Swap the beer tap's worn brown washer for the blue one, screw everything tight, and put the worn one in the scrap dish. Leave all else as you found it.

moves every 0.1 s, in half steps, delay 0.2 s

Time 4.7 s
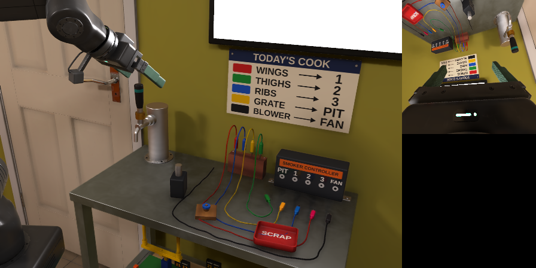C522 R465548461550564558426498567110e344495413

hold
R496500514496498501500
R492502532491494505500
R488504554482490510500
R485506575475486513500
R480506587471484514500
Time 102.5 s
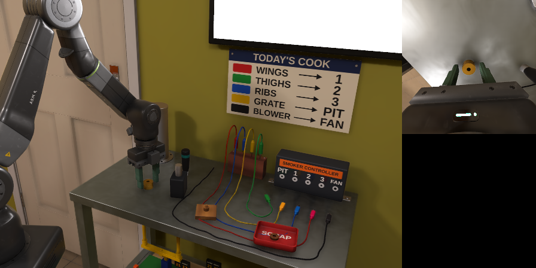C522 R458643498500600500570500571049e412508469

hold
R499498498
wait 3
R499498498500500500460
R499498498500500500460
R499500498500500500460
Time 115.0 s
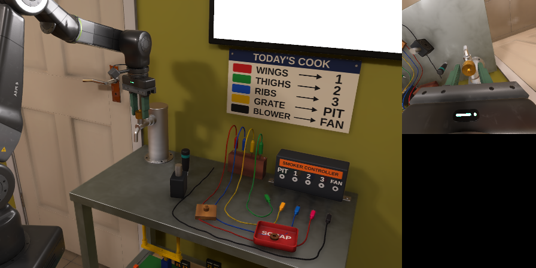C522 R449596528500600500425500566041e396500463

hold
hold
hold
hold
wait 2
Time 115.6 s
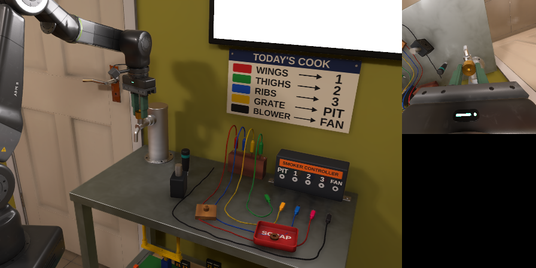C522 R449596528500600500425500566029e396500463

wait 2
R497500499502546499500
R497500499500592500500
R497500499500610500500
R497500499500612500500
R497500499500614500500
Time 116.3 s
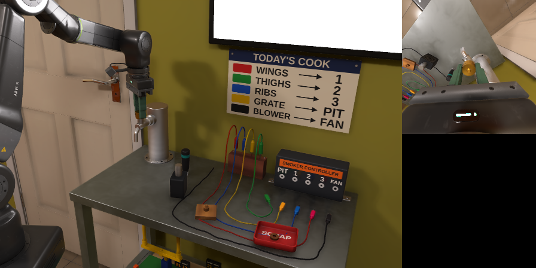C522 R449596528500600500459500591029e396500463

R497500499499612498500
R497500499499612498500
R497500499500612500500
R497500499500612500500
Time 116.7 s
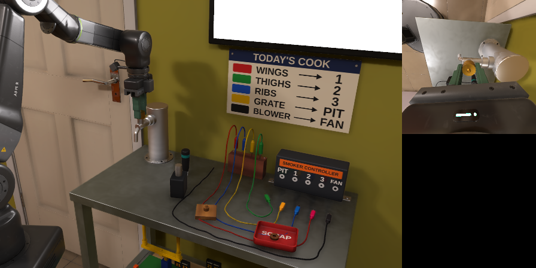C522 R449596528500600500540500592029e396500463

R497500499498612501500
R497500499498614501500
R497500499498614501500
R497500499498612501500
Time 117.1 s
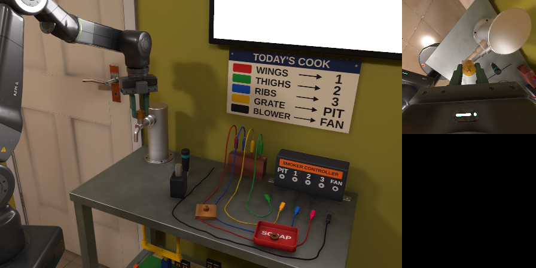C522 R449596528500600501595500532029e396500462

R497500499498612501500
R497500499498612501500
R497500499498612501500
R499500498501614502500
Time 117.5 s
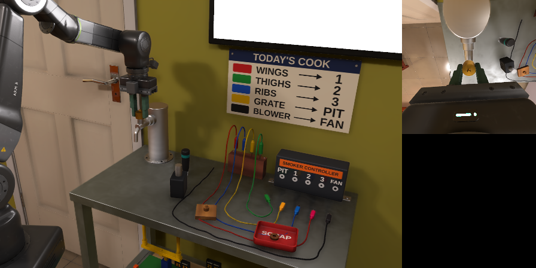C522 R449596528500600500587500451029e395500462

R499500498501614502500
R499500498501612502500
R499500498501612502500
R499500498501612502500
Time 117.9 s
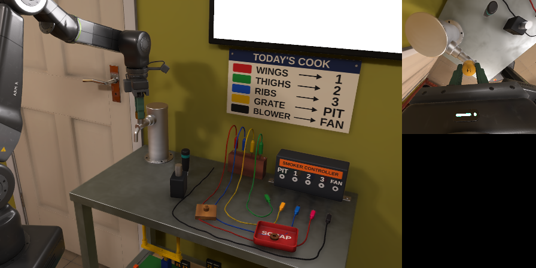C522 R449596528501600500522500402029e395500463

R499500498501612502500
R499500498501614502500
R499500498500614500500
R499500498502612499500
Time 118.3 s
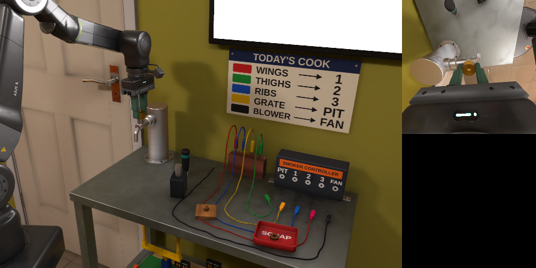C522 R449597528500600499443500418029e395500463

R499500498502612499500
R499500498502612499500
R499500498502606499512
R499500498500566500500
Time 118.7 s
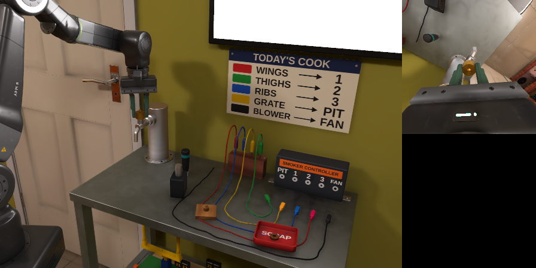C522 R449597528500600500401500488029e396500463

R499500496500524500500
hold
hold
hold
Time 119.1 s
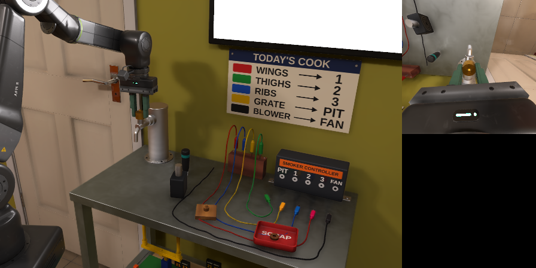C522 R449597528499600500404499528041e396501463

R498498501502492499500
R498498501502454499500
R497498499500412500500
R499498496500392500500
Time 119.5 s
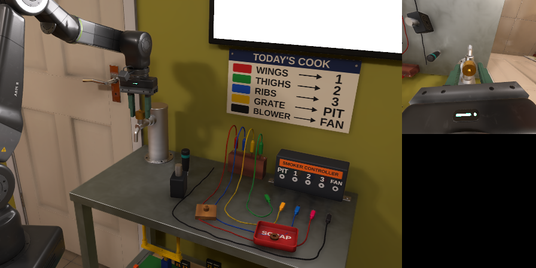C522 R449597528500600500402499521041e396501463

R499498498500388500500
R497498499502388499500
R497498499502388499500
R497498499500388500500
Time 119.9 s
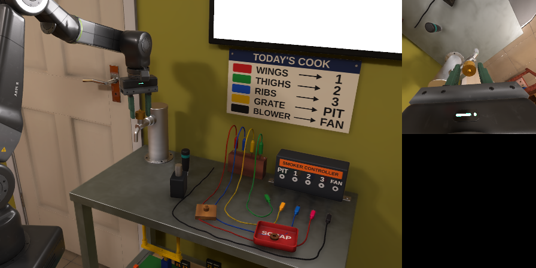C522 R449597528500600500416500446041e396501463

R499498498500386500500
R499498498500386500500
R499498496500388500500
R497498499500388500500
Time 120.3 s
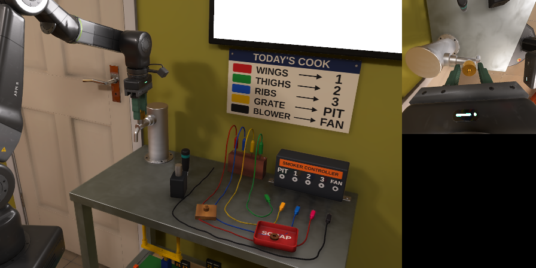C522 R449597528500600500484500401041e396500463

R497500499500388500500
R497500499500388500500
R499498498500388500500
R499498498500388500500
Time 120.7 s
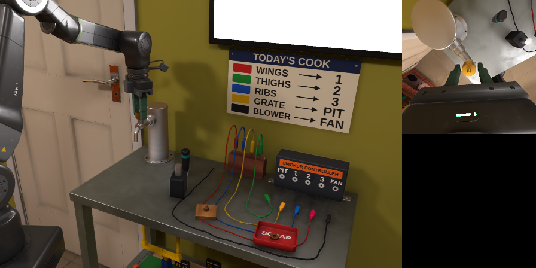C522 R449597528500600500562500422041e396500463

R497498499502388499500
R497498499502388499500
R497498499500388500500
R499498498500388500500
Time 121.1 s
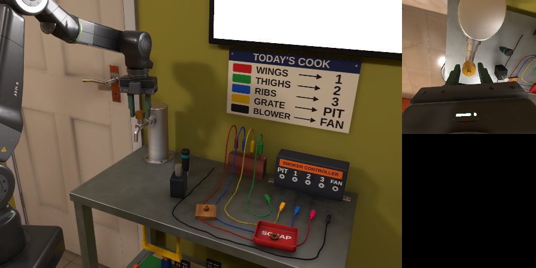C522 R449597528500600500600500494041e396500463

R499498498500386500500
R499498496500386500500
R497500499500388500500
R497500499502388499500
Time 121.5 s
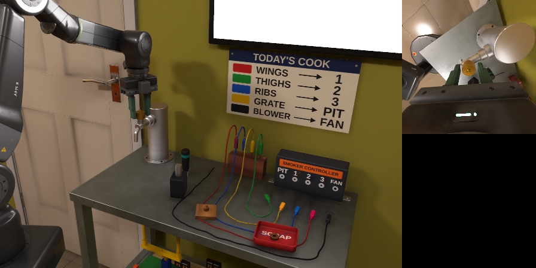C522 R449597528500600500571500570041e396500463

R497498499502388499500
R499498496500388500500
R499498498500388500500
R499498498500388500500
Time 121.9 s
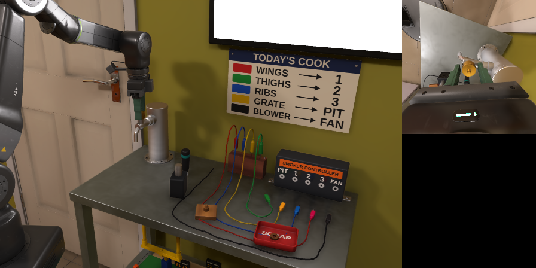C522 R449597528500600500496500600041e396500463

R497498499502396499500
R497498499502434499500
R497498499500476500500
R499498498500496500500
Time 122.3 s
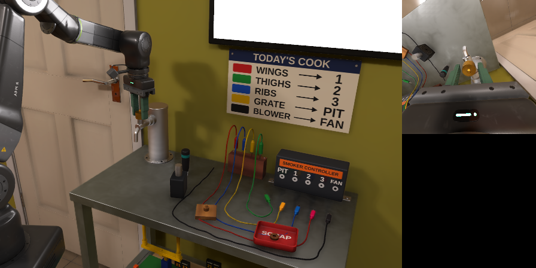C522 R449597528500600500428500569041e396500463

R499500498500500500460
hold
hold
hold
hold
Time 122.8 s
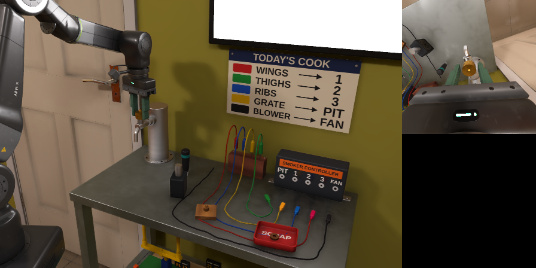C522 R449597528500600500424500565041e396500463

hold
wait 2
R497498499500546500500
R497498499500592500500
R497498499500610500500
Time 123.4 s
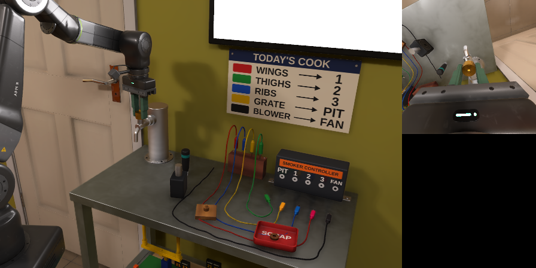C522 R449597528500600500427500568029e396500463

R497498499500612500500
R499498498500614500500
R499498498500614500500
R497498499500612500500
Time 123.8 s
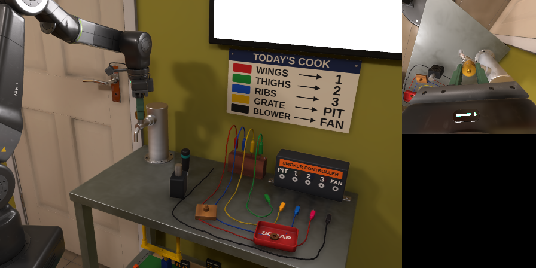C522 R449597528500600500489500599029e396500463

R497498499498612501500
R497498499498612501500
R497498499498612501500
R497498499498612501500
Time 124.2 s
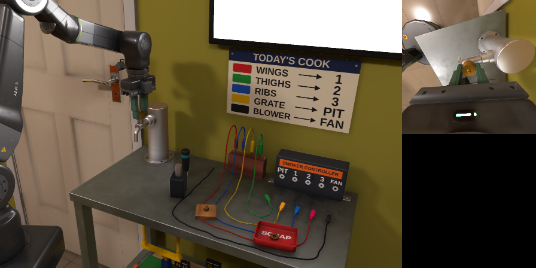C522 R449597528500600500566500575029e396500463

R497498499498614501500
R497498499498614501500
R497498499500612500500
R499498498501612502500
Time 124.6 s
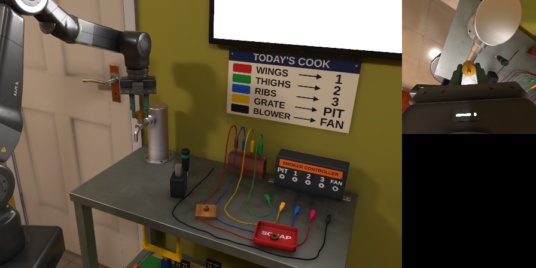C522 R449597528500600500600500501029e395500463

R499498498501612502500
R499498498501612502500
R497498499501614502500
R497498499501614502500
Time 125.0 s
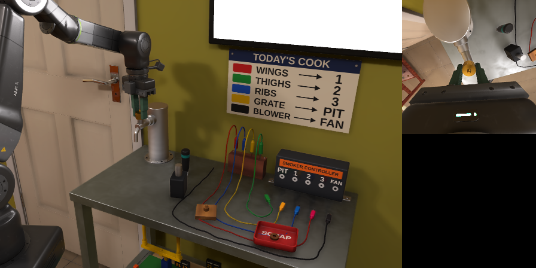C522 R449597528500600500568500427029e395500463

R497498499501614502500
R499498498500616500500
R499498498500616500500
R499498498500610500500
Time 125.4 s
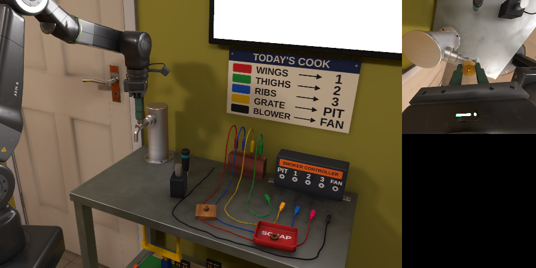C522 R449597528500600500493500400029e396500463

R497498499500598500500
R497498499499590498500
R499498498497586499500
R499498498500558500500
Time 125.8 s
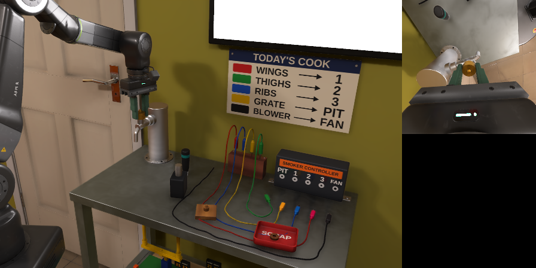C522 R449597528499600500427500432030e396500463

hold
hold
hold
R499498498500532500500
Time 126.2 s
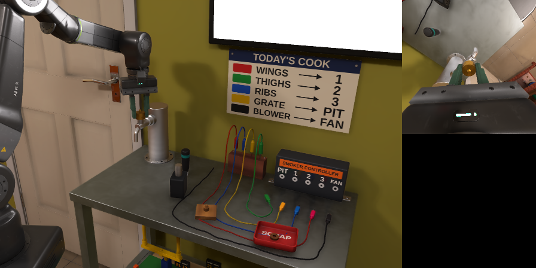C522 R449597528500600500406500465029e396500463

R499498498500558500500
R499498498500548500500
R497498499500524500500
hold
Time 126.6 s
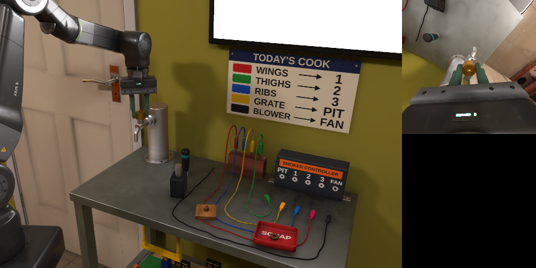C522 R449597528500600500402500482031e396500463

hold
R499498498500506500519
hold
hold
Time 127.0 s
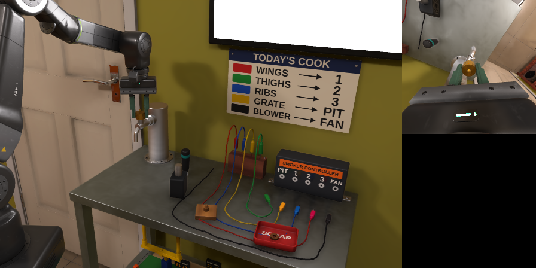C522 R449597528500600500400500491030e396500463

hold
hold
hold
R497470499
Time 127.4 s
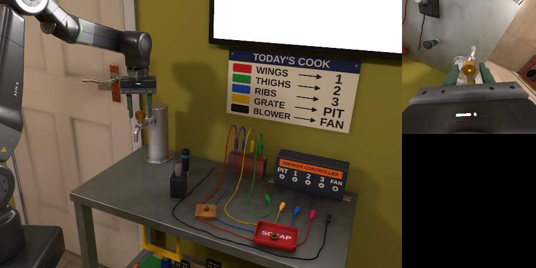C522 R449597528500600500400500493049e396500463

R499442498500496500500
R513440494500472500497
R530458490500446500500
R544482487500426500500
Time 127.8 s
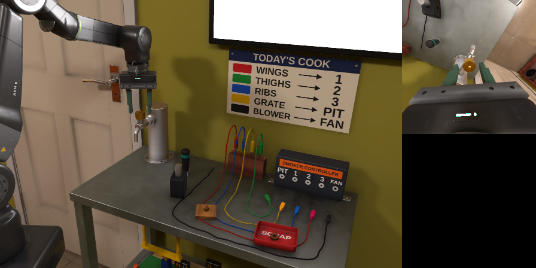C522 R449591528500600500400500492049e395500461

R551500488500412500500
R548512486500406500500
R544522487500406500500
R542528488500406500500
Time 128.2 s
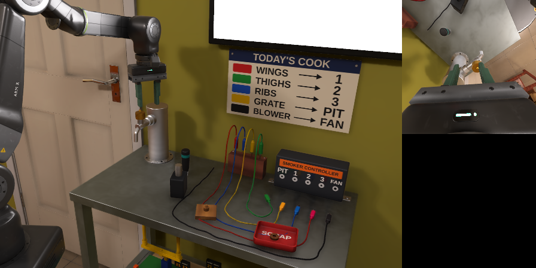C522 R458586526500600500417500444046e398500461

R542532488500404500500
R541536489502404499500
R538538487502404499500
R536538488499404498500
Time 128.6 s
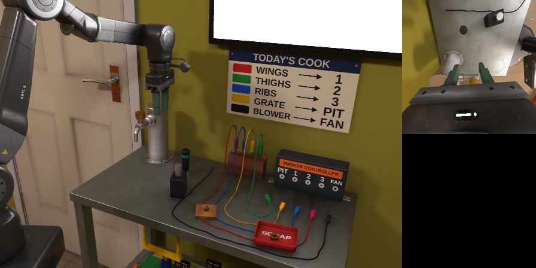C522 R468592524499600499473499404046e404503464

R536540488499406498500
R537540490500406500500
R539540489500404500500
R537544490502406499500
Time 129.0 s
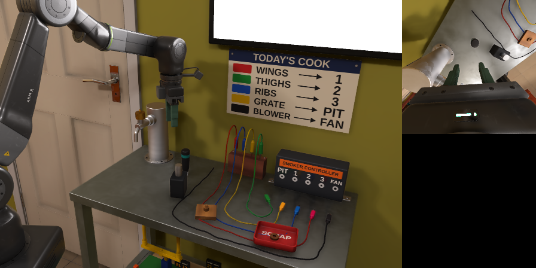C522 R477601522500600499542500409046e411507467

R532546489502414499500
R520542491500442500500
R509536495499470498500
R501522497499488498500
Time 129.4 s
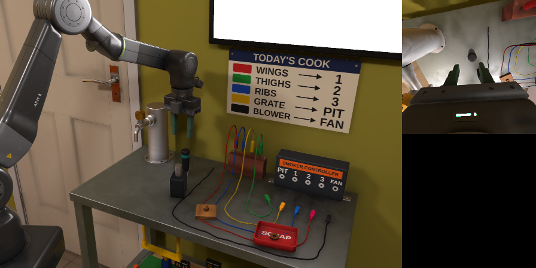C522 R485611520500600500590500456046e418512471

R499510498
hold
hold
hold
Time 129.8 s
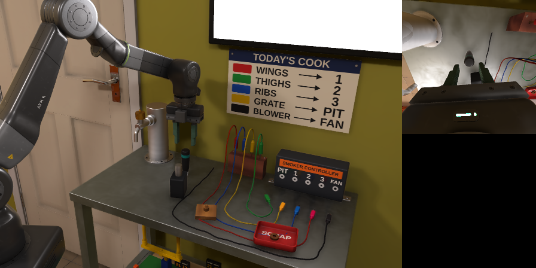C522 R486617520500600499595500469046e420514472

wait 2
R499514498
R499534498502500499500
R499552498
R499556498
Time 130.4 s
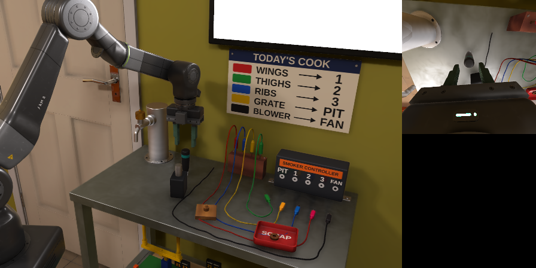C522 R486619520500600500595500469046e420514473

R497546499
R497528499
R497514499
R499506498
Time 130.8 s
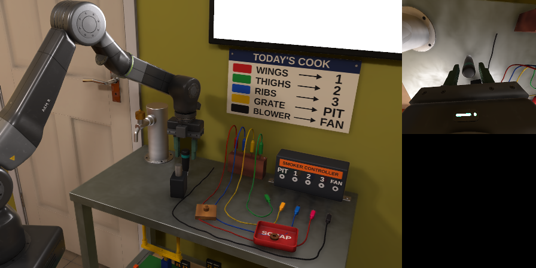C522 R487630520500600500595500469046e423518476

hold
hold
R497498499
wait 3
R497498499500500500461
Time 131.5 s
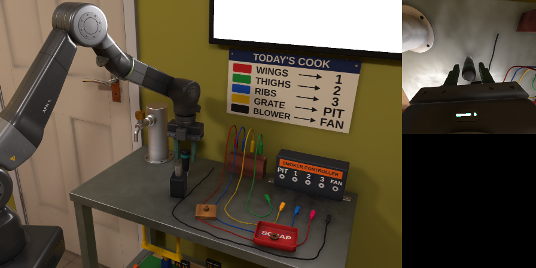C522 R487631520500600500595500469046e424519477

hold
hold
R497498497
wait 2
R499498498500500500490
R499498498500500500490
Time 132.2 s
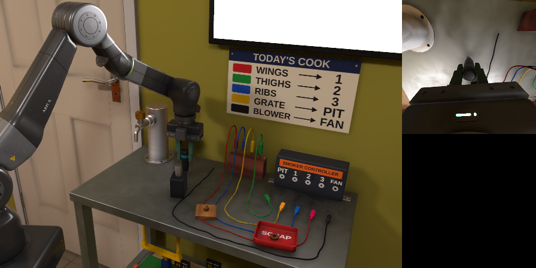C522 R486631520500600500595500469028e424519477

R499498498500500500490
R497498499
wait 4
R499488498
R497474499502498499500
R490448501502478499500
R480426502500454500500
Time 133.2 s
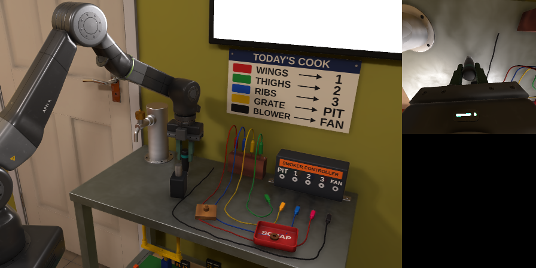C522 R486631520500600500595500469028e424519476

R472414505500430500500
R466414507500412500500
R463414508500404500500
R462416506500404500500
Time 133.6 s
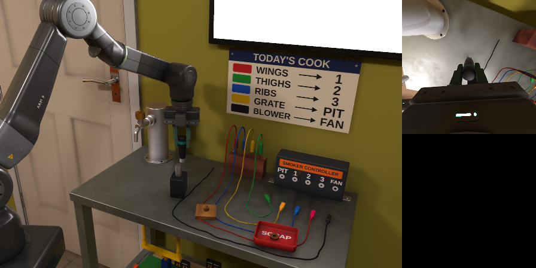C522 R483617520500600501600500500028e418513472

R462416506500404500500
R462416506500404500500
R463418508500404500500
R463420508500404500500
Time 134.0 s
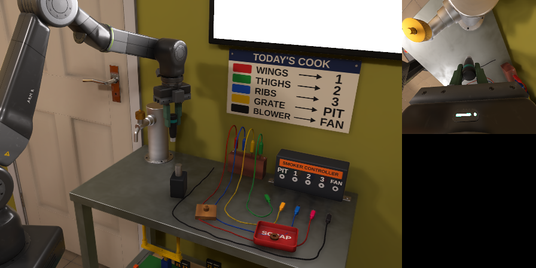C522 R475599522500600500575500566028e409506466

R460422507500404500500
R456424508500402500500
R453432509500402500500
R447442511500404500500
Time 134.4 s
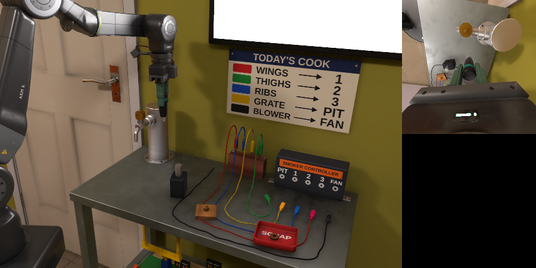C522 R467582524500600500514500599028e402502462

R437466512500406500500
R431488514503414501500
R449514511501442502500
R476528504500474500500
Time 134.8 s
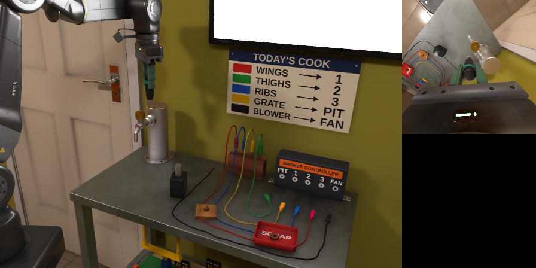C522 R456570527500600500445500584028e395499458

R494526500500492500500
R497512499
hold
hold
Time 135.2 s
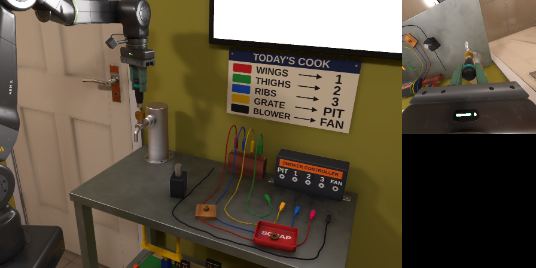C522 R449575528500600500424500565028e393498457

hold
R497502497
R497506497
R497508497
R499508496
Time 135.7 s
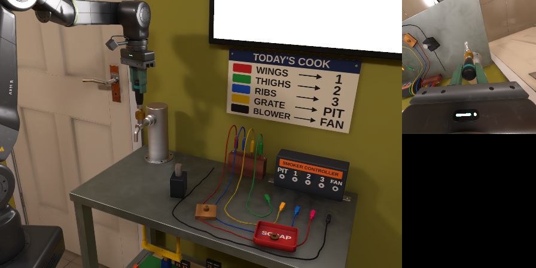C522 R449576528500600500424500565028e393498458

R499506498
hold
R497502497
hold
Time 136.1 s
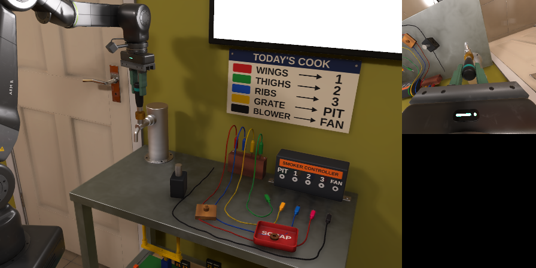C522 R449577528500600500424500565028e393498458

hold
R497502497500546500500
R497504497500592500500
R497504497500612500500
R497504497500614500500
R497504497500614500500
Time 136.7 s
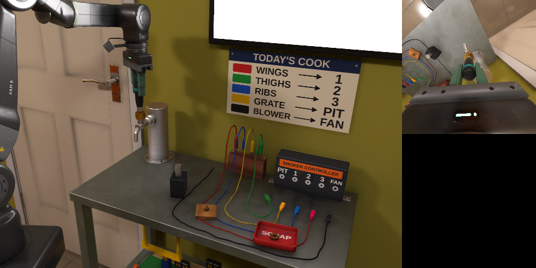C522 R449577528500600500458500591028e393498458

R497504497500614500500
R497504497500614500500
R497504497500614500500
R497504497500614500500
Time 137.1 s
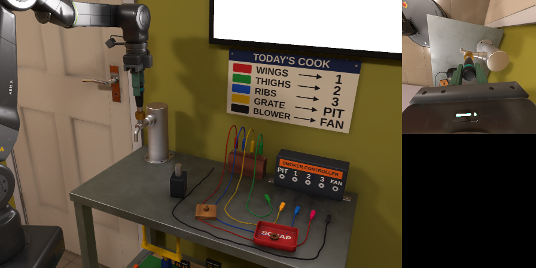C522 R449577528500600501530499595028e393498457

R497504497500614500500
R497504497500614500500
R497504497501614502500
R497504497501614502500
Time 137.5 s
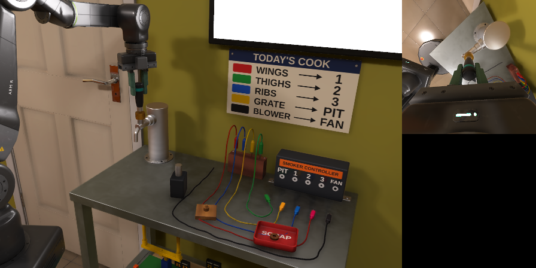C522 R449578528500600500591499542028e393498457

R497504497501614502500
R497504497501612502500
R497504497501612502500
R497504497501614502500
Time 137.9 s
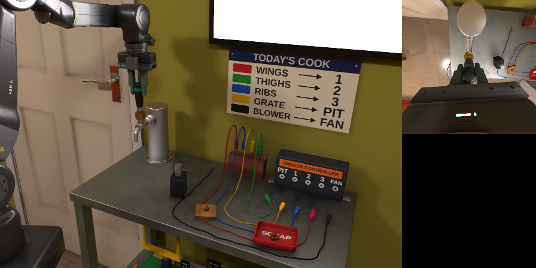C522 R449578528501600500592500461028e393498458

R497504497501614502500
R497504497501614502500
R497504497501614502500
R497504497503614501500
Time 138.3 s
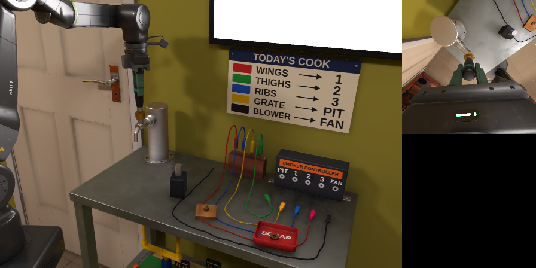C522 R449578528500600500533500406028e393498458

R497504497502614499500
R497504499502614499500
R497504499502614499500
R497504499502614499500
